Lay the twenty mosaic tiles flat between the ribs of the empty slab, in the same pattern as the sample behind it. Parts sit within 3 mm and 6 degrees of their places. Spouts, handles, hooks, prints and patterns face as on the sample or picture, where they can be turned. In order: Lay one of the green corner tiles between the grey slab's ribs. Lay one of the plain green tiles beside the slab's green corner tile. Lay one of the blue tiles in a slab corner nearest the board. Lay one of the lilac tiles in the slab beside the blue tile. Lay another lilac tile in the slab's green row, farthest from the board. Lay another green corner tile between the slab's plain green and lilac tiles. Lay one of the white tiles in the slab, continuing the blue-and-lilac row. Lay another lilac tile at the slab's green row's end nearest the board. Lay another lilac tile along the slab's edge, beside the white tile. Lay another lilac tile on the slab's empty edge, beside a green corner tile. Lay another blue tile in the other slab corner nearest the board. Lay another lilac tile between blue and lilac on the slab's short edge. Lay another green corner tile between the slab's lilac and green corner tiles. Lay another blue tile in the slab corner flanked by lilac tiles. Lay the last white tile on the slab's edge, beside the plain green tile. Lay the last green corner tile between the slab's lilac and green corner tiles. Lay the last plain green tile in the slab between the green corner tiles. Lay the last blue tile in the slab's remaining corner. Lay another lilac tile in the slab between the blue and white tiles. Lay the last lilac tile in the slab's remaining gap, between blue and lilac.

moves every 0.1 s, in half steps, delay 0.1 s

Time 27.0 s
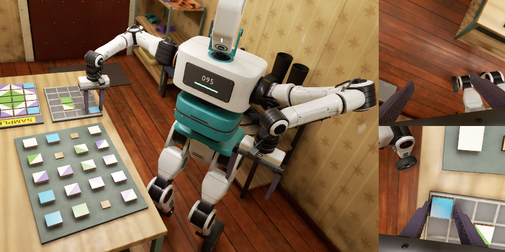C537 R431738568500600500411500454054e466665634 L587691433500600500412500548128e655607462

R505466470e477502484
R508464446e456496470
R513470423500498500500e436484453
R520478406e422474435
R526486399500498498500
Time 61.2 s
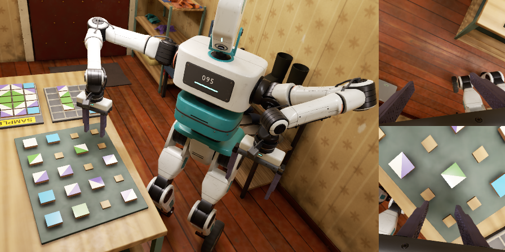C537 R446727512500600501404500529060e430644583 L587691433500600500412500548128e654607462

R553500406498528500500
R555498407498528500500
R557498407498528500500
R558500410500528500500
R560500410498528500500
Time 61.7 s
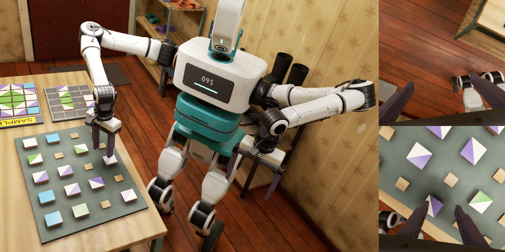C537 R461727486500600501415500553060e432638552 L587691433500600500412500548128e655608463

R562500411498528501500
R565500413498530500500
R567500414498528500500e553498412
R566504418498528500500
R560506427498524500500
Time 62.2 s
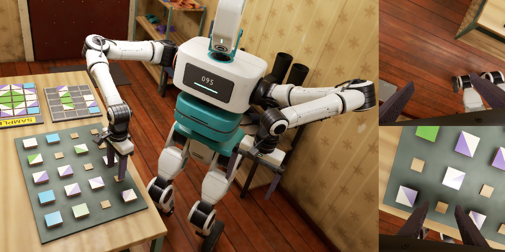C537 R478727462500600501433499574060e444638525 L587691433500600500412500548128e655608463

R553510439498520500500
R539510454498516501500
R526512471498512501500
R512508485
hold
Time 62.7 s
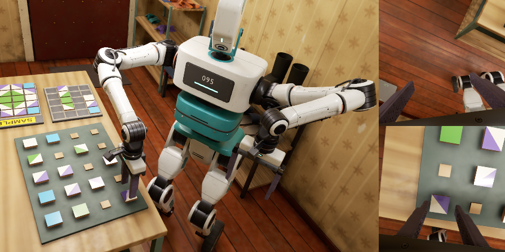C537 R491730447500600500448500585060e457641510 L587691433500600500412500548128e654607462

hold
hold
hold
R500516500
R500532502
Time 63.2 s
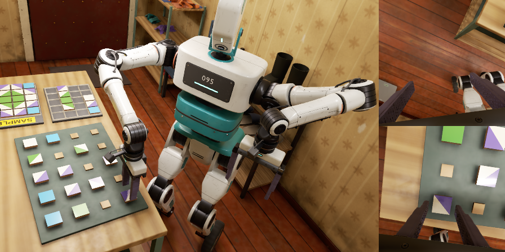C537 R492730446500600500448500585060e457641510 L587691433500600500412500548128e655607462

R501530502
R500518500
R500508500
hold
R500500500500500498460
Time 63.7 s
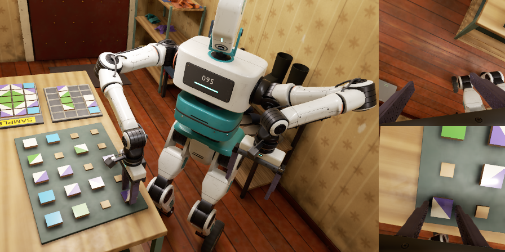C537 R492736446500600500448500585060e458645509 L587691433500600500412500548128e655607462

R500500500500500498460
R500500500500500500460
R500500500500500500460
R500500500500500500490
R500500500500500500490
R500498500500500500490
R497488503500498500500
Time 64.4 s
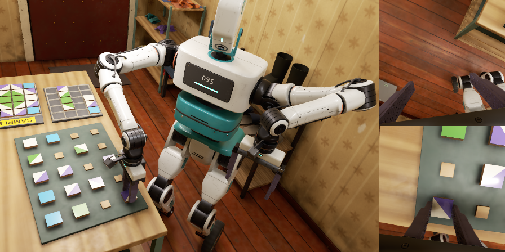C537 R492736446500600500448500585045e458645509 L587691433500600500412500548128e655607462

R492474508500496500500
R479468526500490500500
R465468547502482500500
R450474566502474500500
R439482577500470500500
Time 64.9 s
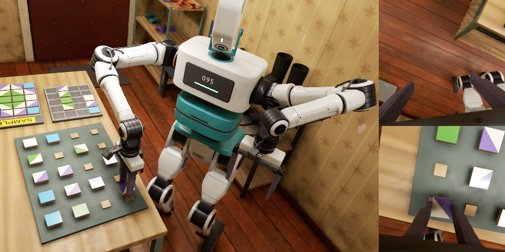C537 R487730452500600500441500581045e452641515 L587691433500600500412500548128e655607462

R436490583500468500500
R435496585502466500500e450488584
R435500585502466500500
R435500585502468500500
R435500585502468500500
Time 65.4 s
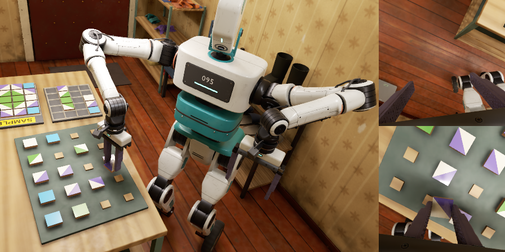C537 R470727474500600499419501559045e436637539 L587691433500600500412500548128e655608462

R435500585502466500500
R435500585502466500500
R435500585502466500500
R435500585502466500500e497512602
R435500585502468500500
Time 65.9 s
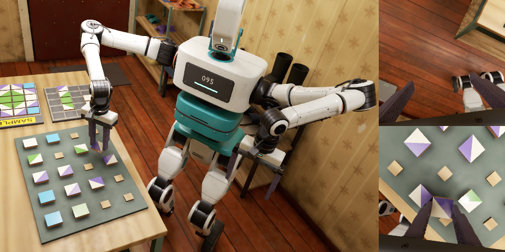C537 R452727498500600499405500530045e429641568 L587691433500600500412500548128e655608462

R436500583502468500500
R436500583502466500500
R435500585502466500500
R433500584500466500500
R435500585500466500500
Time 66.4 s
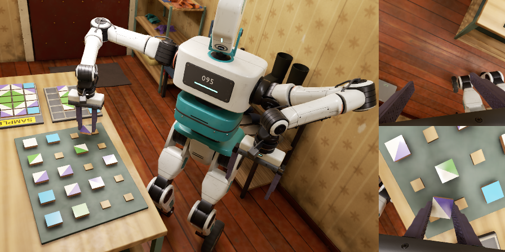C537 R434727521500600500400500499045e433648596 L587691433500600500412500548128e655607462

R435500585501466502500
R434502582501466502500
R436506581502466500500e533526548
R444512574502470500500e529524538
R451518562502474500500e524520529
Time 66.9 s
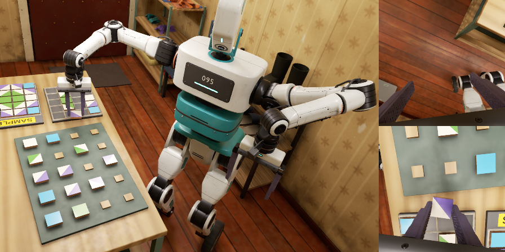C537 R416728544500600500405500468045e443656614 L587691433500600500412500548128e655607462

R466520545502482500500e514512516
R479520528501488502500e510506511
R489512512500494502500e503496505
Re500500500
hold
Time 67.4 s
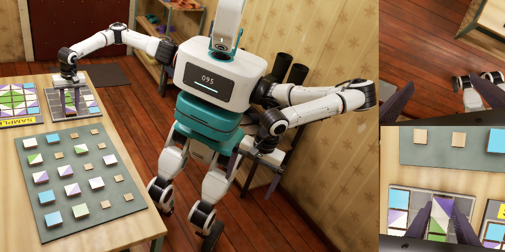C537 R407733555500600500411500454045e447659619 L587691433500600500412500548128e655607462

hold
R502512500
R502522500
R500520500
R500514500
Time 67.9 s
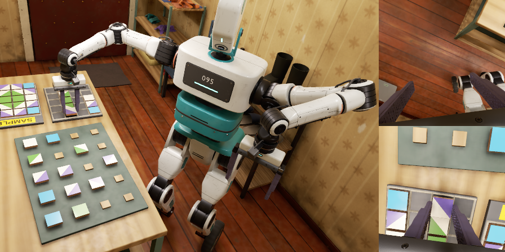C537 R408735555500600500411500454045e447659619 L587691433500600500412500548128e655607462

R500510500
R500508500500500500510
R500504500500500500509
hold
hold
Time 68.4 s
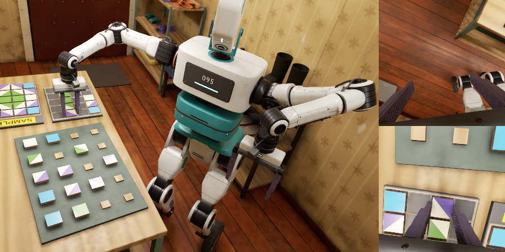C537 R408737555500600500411500454048e447659618 L587691433500600500412500548128e655607462

hold
hold
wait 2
R500486498
R504472493500500500506
R515466475
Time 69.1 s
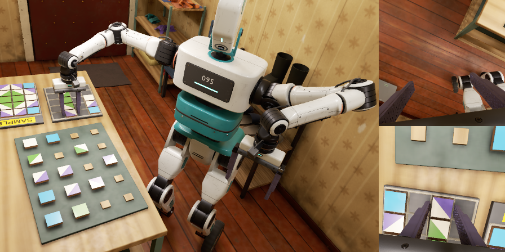C537 R408736555500600500411500454054e447659619 L587691433500600500412500548128e655607462

R524464453
R536468431
R545476414500498500500
R550486410
R550494408500498498500
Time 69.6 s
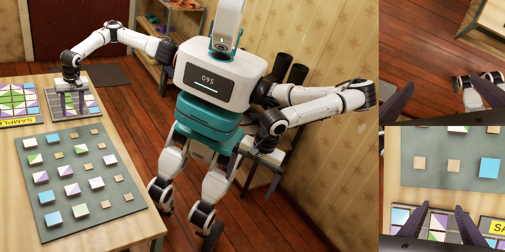C537 R415728540499600500412499453060e441654611 L587691433500600500412500548128e655607462

R550500408
R548500407500498500500
R548500407498498500500e475464413
R548500407498498500500
R548498407498498500500
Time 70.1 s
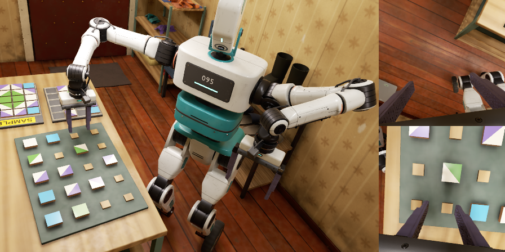C537 R431727512500600501412500452060e430643582 L587691433500600500412500548128e655607462

R550500408498498500500
R548500407498498500500
R549500405498498500500
R548500407e515486401
R548500407498496500500e523486401
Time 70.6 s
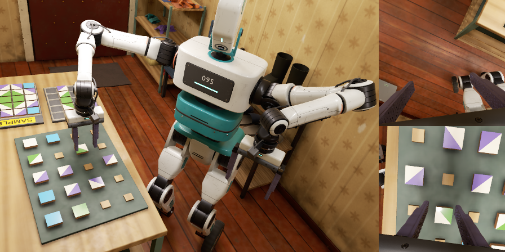C537 R443727489500600501413500450060e430640560 L587691433500600500412500548128e654607462

R548500407e528496406
R548502409
R544506418
R536508431498498500500
R527512449
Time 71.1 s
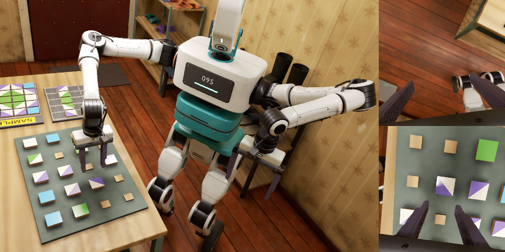C537 R456728464500600501414500449060e438639534 L587691433500600500412500548128e655607462

R517512465
R506508483
R501502496
R500500500
hold
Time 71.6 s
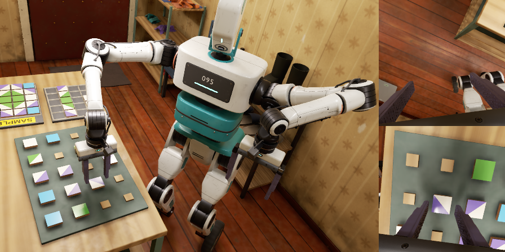C537 R460730456500600500414500448060e443641526 L587691433500600500412500548128e655608462

R500502500
R500516500
R500532500
R500530500
R500518502
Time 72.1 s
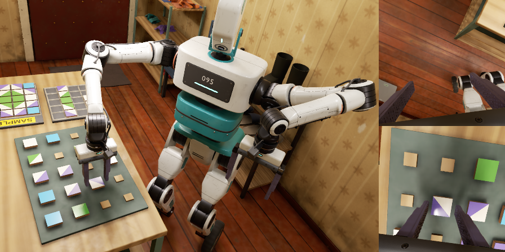C537 R461734456500600500414500448060e443643525 L587691433500600500412500548128e655608462

R500508500
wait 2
R500500500500500500460
R500500500500500500460
R500500500500500500460
hold
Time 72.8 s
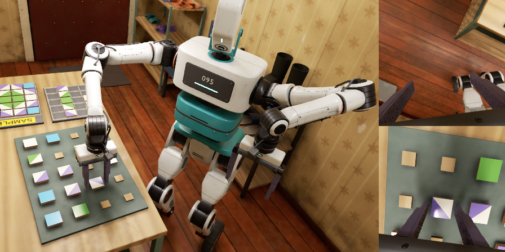C537 R461736456500600500414500448060e443645525 L587691433500600500412500548128e655608462

R500500500500500500460
R500500500500500500490
R500498502500500500490
R499486504500500500490
R495474511
R490468532
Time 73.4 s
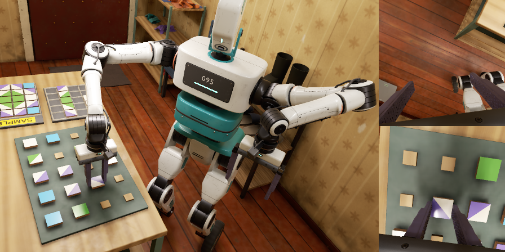C537 R460734457500600500414500448045e443644526 L587691433500600500412500548128e655608462

R481468557
R473474582502500500500e465474574
R469482597e462480592
R468490603502502500500e467488597
R467496605
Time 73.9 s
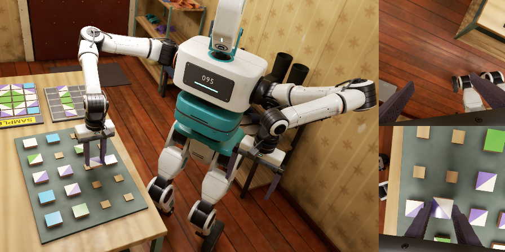C537 R454727476500600499414499448045e434638543 L587691433500600500412500548128e655607462

R467500605502502499500
R465500605
R465500605
R467500605502502500500
R467500605
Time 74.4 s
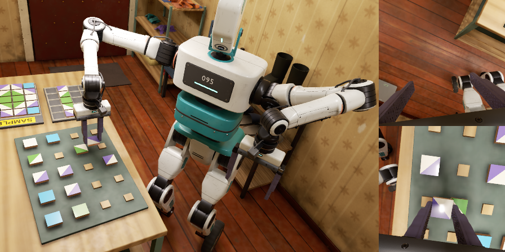C537 R444727505500600499414500450045e429641574 L587691433500600500412500548128e655607462

R465502605
R465500605502502500500
R465500605
R465500605
R465500605502502500500e567554593
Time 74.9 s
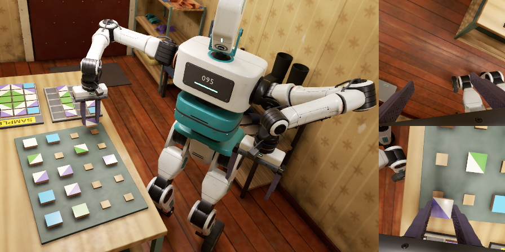C537 R435727534500600499413500451045e438653607 L587691433500600500412500548128e655607462

R467500605e572550582
R465500605e573542570
R465500607502502500500e572532558
R465500605e568522548
R463500606502502500500e564516541
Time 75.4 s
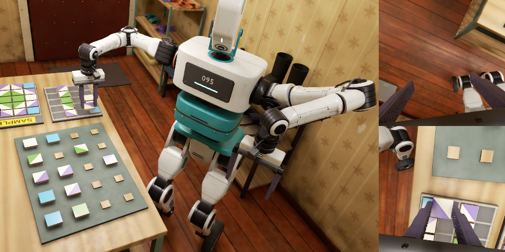C537 R426727563500600499412500452045e459665629 L587691433500600500412500548128e655607462

R465500607e558512533
R465502605502502500500
R466506601e543480527
R470512592502502500500e532476521
R474516578e524492512
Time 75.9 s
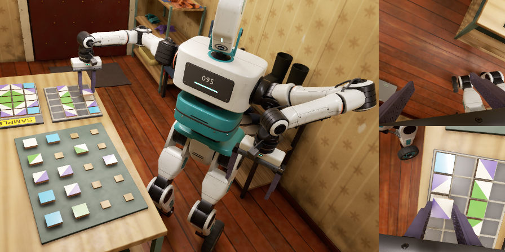C537 R416728592500600500412500453045e474666638 L587691433500600500412500548128e655607462

R480520555e518500509
R487520534
R496514516
hold
hold
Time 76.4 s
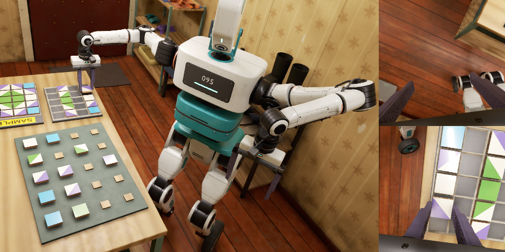C537 R413733603500600500411500454045e478665640 L587691433500600500412500548128e655608462

hold
R498510500
R498518500
R498518500
R500514500
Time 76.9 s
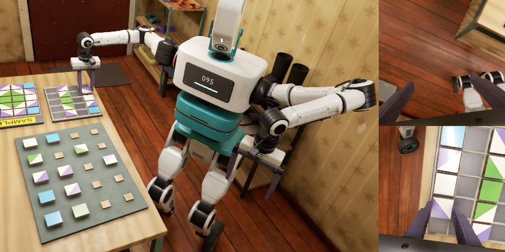C537 R413735603500600500411500454045e478665640 L587691433500600500412500548128e655607462

R500510500
R500508500500502500510
R500504500500502500509
hold
hold
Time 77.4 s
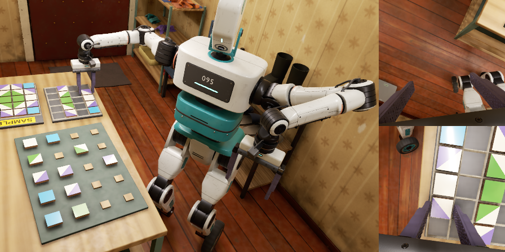C537 R413737603500600500411500455055e478666640 L587691433500600500412500548128e655607462

hold
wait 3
R501486496
R502472490500502500506e500500500
R508466469500510500500e493502496
R512464445500520500500e480500491
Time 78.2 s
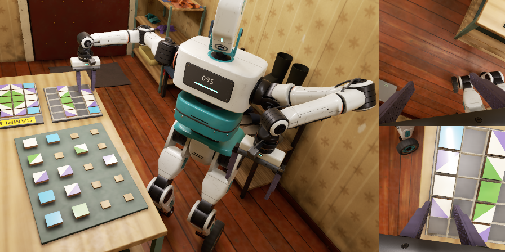C537 R413733601500600500410500456054e478666640 L587691433500600500412500548128e655607462

R518470422500526500500e469500486
R524478405500532500500e461500482
R530488398500536500500e453498476
R532494397498538500500e448494470
R534498397498538500500e445494465
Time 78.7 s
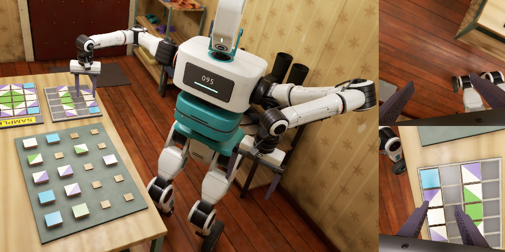C537 R419727577499600501401499483060e469665636 L587691433500600500412500548128e655607462

R536500398498536500500e441490458
R536500398498536500500e438486453
R540500401498538500500e435476446
R542500401498538500500e434470436
R546500402498538500500e436468428
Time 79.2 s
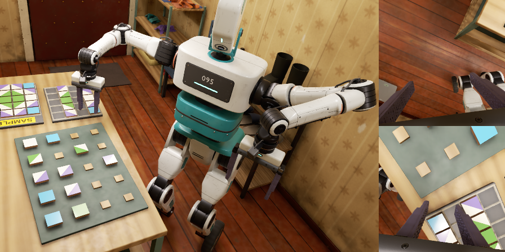C537 R430727549499600501402499518060e451661623 L587691433500600500412500548128e655607462

R546500402498538500500
R547500403498536500500
R551500406498536500500
R553500406498538500500
R555500407498538500500
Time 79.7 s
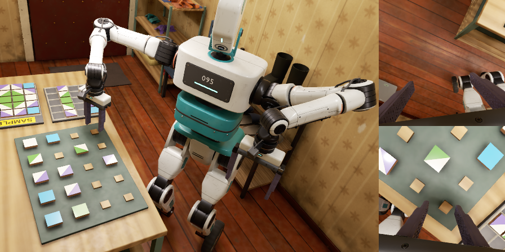C537 R445727520499600501416499554060e432647592 L587691433500600500412500548128e654607462

R557500407499538498500
R557500407498538500500e490464386
R558502411498536500500e500470386
R555504421498532500500e507480399
R550510434498528500500
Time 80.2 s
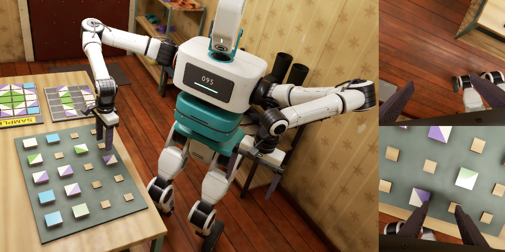C537 R459728498500600501436499577060e430639566 L587691433500600500412500548128e655608463

R535512451498520500500
R523512467498514500500
R510508484
R503502495
R500500500498500500500
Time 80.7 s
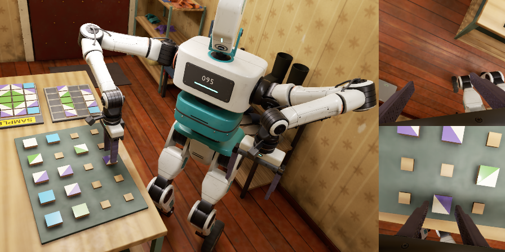C537 R466730488500600501448499585060e432638550 L587691433500600500412500548128e655607462

hold
R500502502
R500516502
R500530502
R500528500
